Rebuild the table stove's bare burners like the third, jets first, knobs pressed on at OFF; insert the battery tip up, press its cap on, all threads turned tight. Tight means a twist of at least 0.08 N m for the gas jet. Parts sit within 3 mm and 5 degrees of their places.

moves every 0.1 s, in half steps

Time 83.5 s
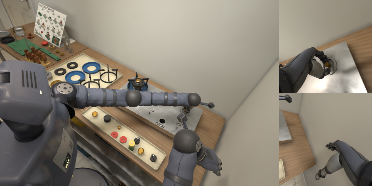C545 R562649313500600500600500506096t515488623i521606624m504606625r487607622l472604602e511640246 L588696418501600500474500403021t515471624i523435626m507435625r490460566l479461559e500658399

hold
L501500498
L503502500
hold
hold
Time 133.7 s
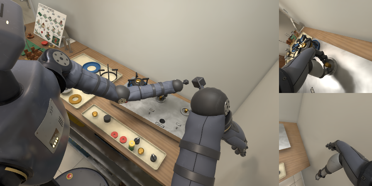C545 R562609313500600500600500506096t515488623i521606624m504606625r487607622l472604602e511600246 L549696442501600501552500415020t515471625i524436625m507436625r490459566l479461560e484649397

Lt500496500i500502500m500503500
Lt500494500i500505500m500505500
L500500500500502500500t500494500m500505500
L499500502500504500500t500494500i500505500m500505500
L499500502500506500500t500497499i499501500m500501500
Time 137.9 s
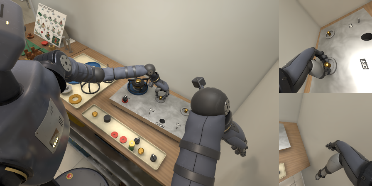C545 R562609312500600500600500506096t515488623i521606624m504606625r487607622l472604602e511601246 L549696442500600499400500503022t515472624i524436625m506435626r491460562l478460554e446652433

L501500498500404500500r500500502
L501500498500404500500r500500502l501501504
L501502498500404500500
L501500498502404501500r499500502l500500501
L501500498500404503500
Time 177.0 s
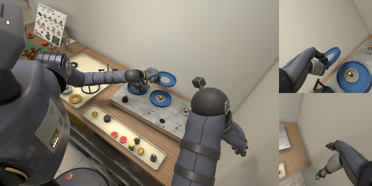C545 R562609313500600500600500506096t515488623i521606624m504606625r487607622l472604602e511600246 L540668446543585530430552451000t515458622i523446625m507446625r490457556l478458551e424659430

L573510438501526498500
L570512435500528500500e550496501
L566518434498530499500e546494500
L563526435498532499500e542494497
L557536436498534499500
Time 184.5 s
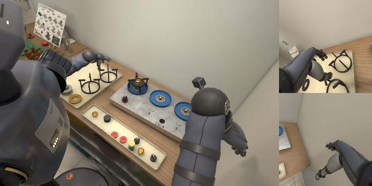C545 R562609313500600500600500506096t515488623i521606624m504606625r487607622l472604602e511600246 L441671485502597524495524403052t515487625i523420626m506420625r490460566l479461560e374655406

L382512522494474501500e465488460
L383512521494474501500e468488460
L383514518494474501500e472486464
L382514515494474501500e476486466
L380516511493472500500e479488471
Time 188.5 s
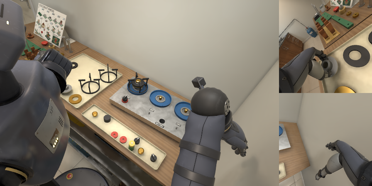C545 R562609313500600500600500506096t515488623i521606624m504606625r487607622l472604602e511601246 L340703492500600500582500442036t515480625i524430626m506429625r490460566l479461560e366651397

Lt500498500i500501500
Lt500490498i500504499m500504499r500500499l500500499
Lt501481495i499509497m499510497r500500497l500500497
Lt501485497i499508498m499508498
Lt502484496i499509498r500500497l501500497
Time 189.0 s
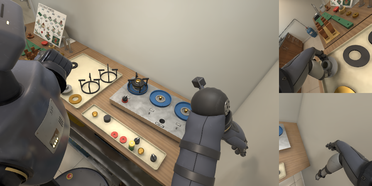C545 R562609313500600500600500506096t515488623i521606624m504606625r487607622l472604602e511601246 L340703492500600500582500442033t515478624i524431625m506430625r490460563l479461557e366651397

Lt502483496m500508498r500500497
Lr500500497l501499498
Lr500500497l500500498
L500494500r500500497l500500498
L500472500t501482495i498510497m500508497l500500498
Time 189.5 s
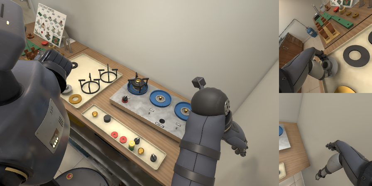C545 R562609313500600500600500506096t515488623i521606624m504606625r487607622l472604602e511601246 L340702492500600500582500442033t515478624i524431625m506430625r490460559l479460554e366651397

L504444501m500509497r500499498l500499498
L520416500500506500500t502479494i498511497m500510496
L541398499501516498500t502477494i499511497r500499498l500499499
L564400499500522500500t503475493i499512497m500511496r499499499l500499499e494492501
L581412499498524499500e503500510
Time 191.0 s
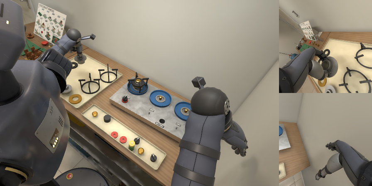C545 R562609313500600500600500506096t515488623i521606624m504606625r487607622l472604602e511600246 L413658489500600500535500406032t515477624i524431625m507430625r490457556l478458551e370646413

L618486485500522500500e527484556
L617488482498520499500e537488556
L619490480498520499500e547492557
L618490478500520500500e552490557
L616492473501520498500e556488556
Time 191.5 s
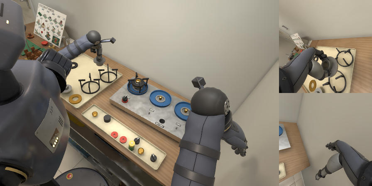C545 R562609313500600500600500506096t515488623i521606624m504606625r487607622l472604602e511600246 L446656484499600500516500401032t515477624i524431625m507430625r490457556l478458551e381643429

L618494472500520497500e559484555
L617496469498522499500e564478554
L615496465500522500500e568474552
L615498462500520500500e569470551
L613500461498520499500e572462548
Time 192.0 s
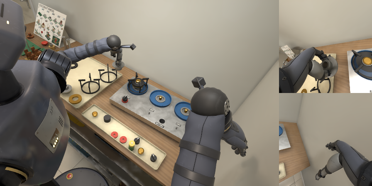C545 R562609313500600500600500506096t515488623i521606624m504606625r487607622l472604602e511601246 L478655474499600500496500400032t515477624i524431625m507430625r490457556l478458551e400636444

L613502458500522497500e571454545
L611504457500522497500e575450540
L602504460500520497500e575456530
L591504461500520497500e571456522
L583508461498518499500e566466516
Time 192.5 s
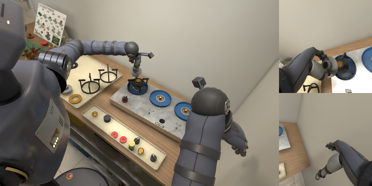C545 R562609313500600500600500506096t515488623i521606624m504606625r487607622l472604602e511600246 L506657463499600501477501403032t515477624i524431625m507430625r490457556l478458551e420623454

L578510464498518499500e567506498
L580510465500518497500e569544482
L589516457498522499500
L599522450498526499500
L604532447500528497500
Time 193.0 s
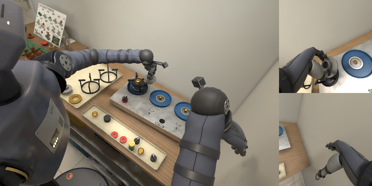C545 R562609313500600500600500506096t515488623i521606624m504606625r487607622l472604602e511601246 L530663452499600500458500409032t515477624i524431625m507430625r490457556l478458551e441632449

L601542447500528497500
L585552455500526497500
L564562463501522498500
L538560476501514498500
L516550489
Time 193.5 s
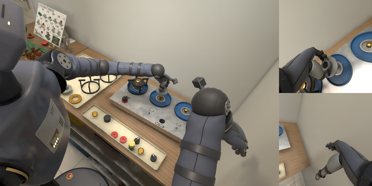C545 R563609313500600500600500506096t515488623i521606624m504606625r487607622l472604602e511601246 L549678442499600501441500419032t515477624i524431625m507430625r490457556l478458551e455641438

L501530498
L497512500
hold
hold
hold
L502500501
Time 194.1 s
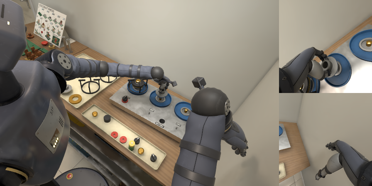C545 R562609313500600500600500506096t515488623i521606624m504606625r487607622l472604602e511601246 L549681442500600501441500419032t515477624i524431625m507430625r490457556l478458551e454643437

L503504500
L503514500
L500524500
L498530499
L498528499
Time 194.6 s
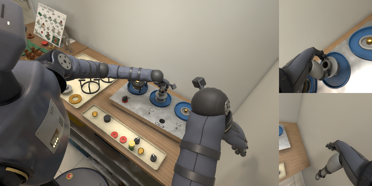C545 R562609313500600500600500506096t515488623i521606624m504606625r487607622l472604602e511601246 L549687442500600500441500419032t515477624i524431625m507430625r490457556l478458551e454644436

L500520500t504475493i498513497
L500510500
hold
L498500499
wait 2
L500502500t502481495i498510497m499508497
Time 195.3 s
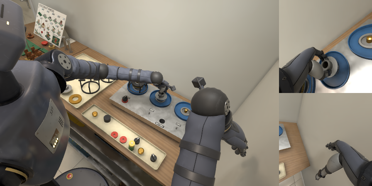C545 R562609313500600500600500506096t515488623i521606624m504606625r487607622l472604602e511601246 L549689442500600501441501419032t516477624i524431625m507430625r490457556l478458551e454645436

Lt500494499i499503499m500503499
Lt500501500i500499500m500499500
Lt500502500i500498500m500498500
Lt500503500i500497500m500497500
Lt500504500i500496500m500496500
Lt500507500i500492500m500493500r500502504l500502504
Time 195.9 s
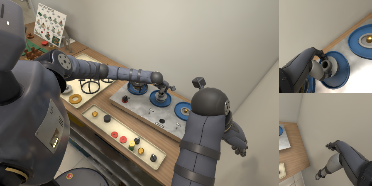C545 R562609313500600500600500506096t515488623i521606624m504606625r487607622l472604602e511601246 L549689442500600501441500419040t516482624i524427625m507426625r490457556l478458551e454645435

Lt499504500r500501503l500501503
Lr500502506l501502506
Lr500500504l501500503
Lr500500504l500500503
Lr500500502l500500502
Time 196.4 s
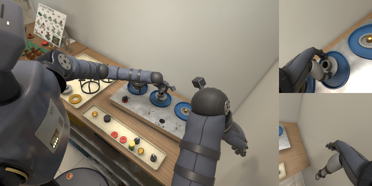C545 R562609313500600500600500506096t515488623i521606624m504606625r487607622l472604602e511601246 L549689442500600501441500419050t515486624i524421625m507421625r490459563l478460557e454645435

Lr500500502
hold
Lr500500502l500500501
L500496500
L500486500r500501501
L500474500l501501501
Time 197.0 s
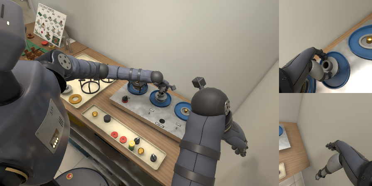C545 R562609313500600500600500506096t515488623i521606624m504606625r487607622l472604602e511601246 L549687442500600501441501419050t515486624i524421625m507421625r490459566l478460559e454645436

L498466499
L498464499
L500470500
L500478500
L500488500
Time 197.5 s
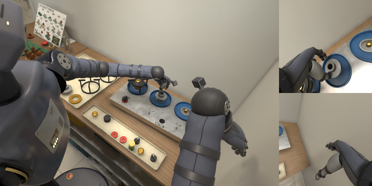C545 R562609313500600500600500506096t515488623i521606624m504606625r487607622l472604602e511601246 L549679442500600501441501419050t515486624i524421625m507421625r490460566l479461560e455643437

hold
hold
hold
Le501516486
Le501530473
Le503534470
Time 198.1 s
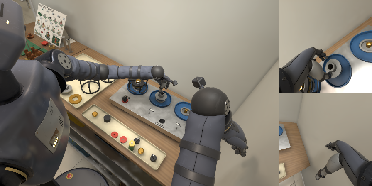C545 R562609313500600500600500506096t515488623i521606624m504606625r487607622l472604602e511600246 L549679442500600500441500419050t515486624i524421625m507421625r490460566l479461560e455646434

Le502528474
hold
hold
L499496502t500501500i500499500m500499500
L496476505500496500500
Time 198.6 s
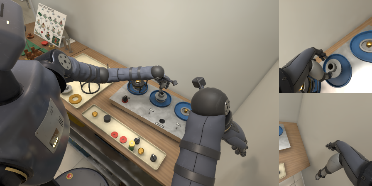C545 R562609313500600500600500506096t515488623i521606624m504606625r487607622l472604602e511600246 L549679442500600501441500419051t515486624i524420625m507421625r490460566l479461560e455649431

L491456515500490500500
L466456544500476500500
L438468571500464500500
L418482581500462500500
L407494578500466500500
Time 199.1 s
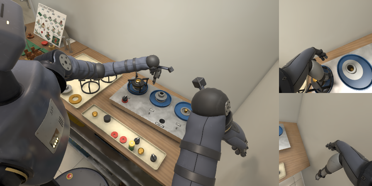C545 R562609313500600500600500506096t515488623i521606624m504606625r487607622l472604602e511600246 L534670458500600500466501406052t515486624i524420625m507420625r490460566l479461560e450646437

L399500569500470500500
L395502561499474502500
L393504554499476502500
L392506548500478500500
L389508543502480501500
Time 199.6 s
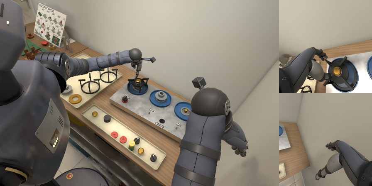C545 R562609313500600500600500506096t515488623i521606624m504606625r487607622l472604602e511600246 L505671474501600500488500401052t515486624i524420625m507420625r490460566l479461560e426645442

L387508539500480503500
L384510532499480502500
L384510527500482500500e414514471
L383510521502482501500e414512464
L381512517500482503500e419514455
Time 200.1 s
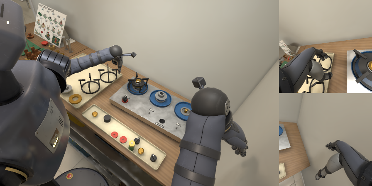C545 R562609313500600500600500506096t515488623i521606624m504606625r487607622l472604602e511600246 L473673482501600500506500400052t515486624i524420625m507420625r490460566l479461560e402648436

L380512511499484502500e421514449
L380512506499484502500e423512443
L380512498500482503500e425508437
L381514494502482501500e428504432
L383514488500484500500e431502426
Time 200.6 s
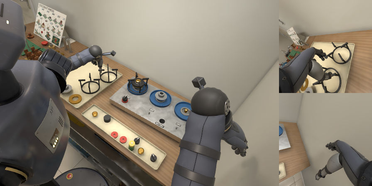C545 R562609313500600500600500506096t515488623i521606624m504606625r487607622l472604602e511600246 L440677483501600500522500403052t515486624i524420625m507420625r490460566l479461560e380651420

L382514482500484500500e437500421
L383516475500482500500e441496416
L386516468499480502500e446492413
L389518460499480502500e454490409
L391522454502480501500e460490401
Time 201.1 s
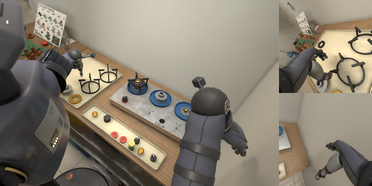C545 R562609313500600500600500506096t515488623i521606624m504606625r487607622l472604602e511600246 L408681474500600500539500408052t515486624i524420625m507420625r490460566l479461560e364649396

L396524448502478501500e468490397
L404528441500476500500e480490399
L418534442500478500500e479478413
L436540448499480502500e469458438
L462540468499488502500e472456471
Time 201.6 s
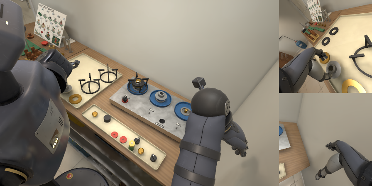C545 R562609312500600500600500506096t515488623i521606624m504606625r487607622l472604602e511601246 L385690460500600500557500418052t515486624i524420625m507420625r490460566l479461560e356643371

L483536487e480470493
L495522496e492486501
Le496496502
hold
hold
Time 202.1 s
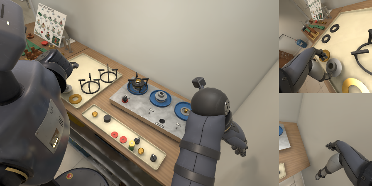C545 R562609313500600500600500506096t515488623i521606624m504606625r487607622l472604602e511601246 L384694459500600500557500418052t515486624i524420625m507420625r490460566l479461560e354639370

hold
hold
L506508502e500498507
L510518503e497496513
L506526502e493490515
L502530501e491488515
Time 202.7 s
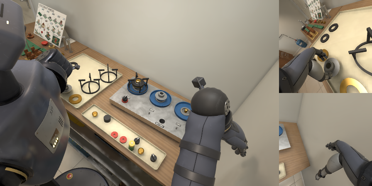C545 R562609313500600500600500506096t515488623i521606624m504606625r487607622l472604602e511600246 L385698459500600500557500418052t515486624i524420625m507420625r490460566l479461560e353638373

L500528500e497494510
L500522500
hold
L500504500
hold
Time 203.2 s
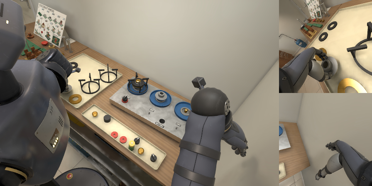C545 R562609313500600500600500506096t515488623i521606624m504606625r487607622l472604602e511600246 L385703460500600500557500418052t515486624i524420625m507420625r490460566l479461560e353638374

hold
Lt500496500i500504500m500504500
Lt500495500i500505500
Lt500495500i500505500m500504500
Lt500496500i500505500m500504500
Lt500496500i500505500m500504500
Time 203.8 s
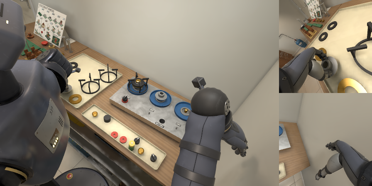C545 R562609313500600500600500506096t515488623i521606624m504606625r487607622l472604602e511600246 L385703460500600500557500418041t515481624i524426625m507425625r490460566l479461560e353638374

Lt500496500i500505500m500504500
Lt500496500i500505500m500504500
Lt500499500i500501500m500499500
Lt500491498i499504499m500503499r500500499l500500499
Lt501482496i499509498m499508498r500500497l500500497
Lt502475492i499513496m499512496
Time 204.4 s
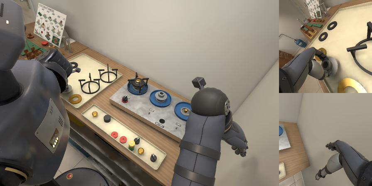C545 R562609313500600500600500506096t515488623i521606624m504606625r487607622l472604602e511600246 L385703460500600500557500418033t515477624i524430625m506428625r491460564l479461558e353638374

Lt502476493r500500497l501500497
Lt502475492i498514496m500512496r500500497l501499497
Lt502475493i498513497
Lr499500497l500500498
Lr499500497l500500498
Le516526482
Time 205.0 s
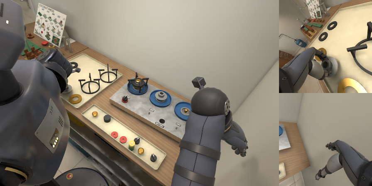C545 R562609313500600500600500506096t515488623i521606624m504606625r487607622l472604602e511600246 L385703460500600500557500418032t515476624i524431625m506429625r490460559l479460554e353638374

Lr500499498l500499498e536552467
L501498498e545560464
L501498498500500500500e548558467
Lr500499499l500499499e553556470
Le557552476
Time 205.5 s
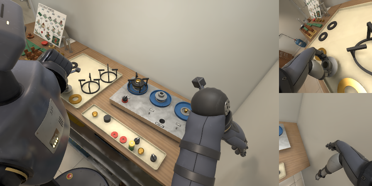C545 R562609313500600500600500506096t515488623i521606624m504606625r487607622l472604602e511600246 L385703459500600500557500418032t515476624i524431625m506429625r490459557l478459552e365653365

Le546540483
L500500500r500499499
hold
hold
L500472500e474478510
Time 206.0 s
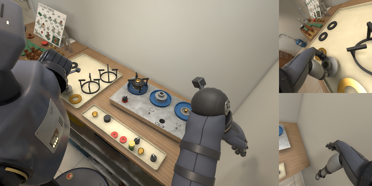C545 R562609313500600500600500506096t515488623i521606624m504606625r487607622l472604602e511600246 L385703459500600500557500418032t515476624i524431625m506429625r490458556l478459551e371658363

L500440503e442450526
L507412510501504498500e417418549
L518396519498510499500e424414565
L540398536498520499500e475470572
L563412553500530500500e515518582
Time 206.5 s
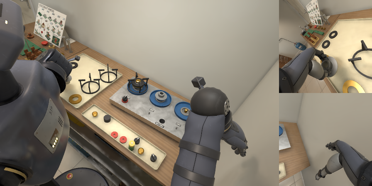C545 R562609312500600500600500506096t515488623i521606624m504606625r487607622l472604602e511600246 L390680464501600500550500413032t515476624i524431625m506429625r490458556l478459551e356644376

L581432562500532500500
L594448562500530500500e531514607
L600460557500528500500e549522603
L603466549500526500500
L611472540500524500500
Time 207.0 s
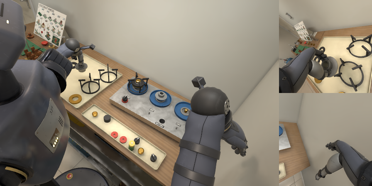C545 R562609313500600500600500506096t515488623i521606624m504606625r487607622l472604602e511600246 L416666480500600499524499403032t515476624i524431625m506429625r490458556l478459551e367648405

L616478533501522498500
L619482529503522500500e549480591
L620484522502520501500e547470589
L619486513500520500500e557474580
L619488509500520497500e566478571
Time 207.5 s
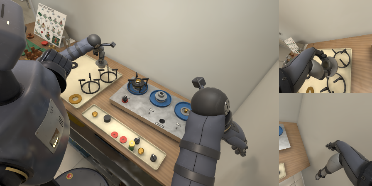C545 R562609313500600500600500506096t515488623i521606624m504606625r487607622l472604602e511601246 L445662487499600500506500400032t515476624i524431625m506429625r490458556l478459551e382643429

L622488503501520498500e568476565
L622490496501520498500e572472561
L621492490500518500500e574466557
L621492484500518500500e575460553
L621492480500520497500e577454547
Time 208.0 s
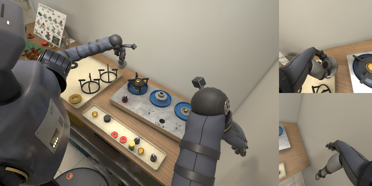C545 R562609313500600500600500506096t515488623i521606624m504606625r487607622l472604602e511600246 L482660486499600500485500401032t515476624i524431625m506429625r490458556l478459551e402634446

L618494475500520497500e579458538
L608496472500518497500
L598496472500516497500
L588496472500516497500
L576496473500514497500
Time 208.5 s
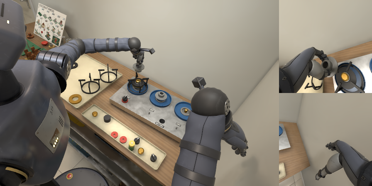C545 R563609313500600500600500506096t515488623i521606624m504606625r487607622l472604602e511600246 L511659479500600500469500405032t515476624i524431625m506429625r490458556l478459551e422620455

L572498472498512499500e567532488
L578500467498514499500e578568471
L597502456500520497500e591562464
L609500447501522498500
L611500441501524498500
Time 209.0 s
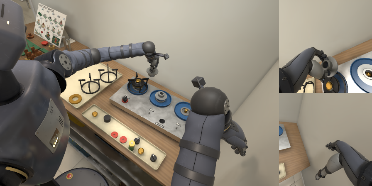C545 R562609313500600500600500506096t515488623i521606624m504606625r487607622l472604602e511601246 L532660470500600500457500410032t515476624i524431625m506429625r490458556l478459551e445632448

L609500437501526498500
L606502435501528498500
L601506431500528497500
L598510429500530497500
L594512424501532498500
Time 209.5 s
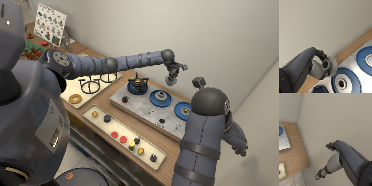C545 R562609313500600500600500506096t515488623i521606624m504606625r487607622l472604602e511601246 L564662451500600500433500426032t515476624i524431625m506429625r490458556l478459551e469634434

L589516417501536498500
L584522411498540499500
L572530407498546499500
L558538406500550497500
L538550418500548497500i498514496m500512497r499499500
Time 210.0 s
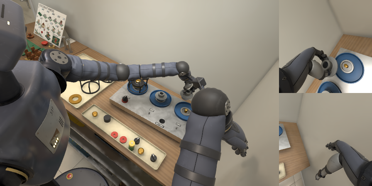C545 R563609312500600500600500506096t515488623i521606624m504606625r487607622l472604602e511601246 L585669426499600501409500458032t515476624i524431625m506429625r490458556l478459551e483634420

L520554437498540499500
L507552465498522499500
L501540486
L498520496
hold
